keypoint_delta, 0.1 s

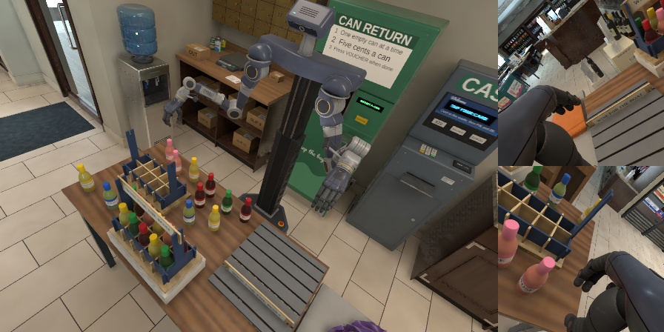R -309 814 1171, -2 100 -2, -72 -3 -70, 39, tips 15 20 124, 24 74 125, 7 74 125, -10 41 66, -21 39 60. L 376 666 580, -15 97 -19, 59 24 77, 96, tips 15 12 123, 21 -106 124, 4 -106 125, -13 -107 122, -28 -104 102. Base. Camera 1013, 11 67 73, 99 -15 0

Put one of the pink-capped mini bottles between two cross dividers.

R511507454504498508501500498t500500500i500501500m500501500r500500499l500500500 L500500500 B500500500
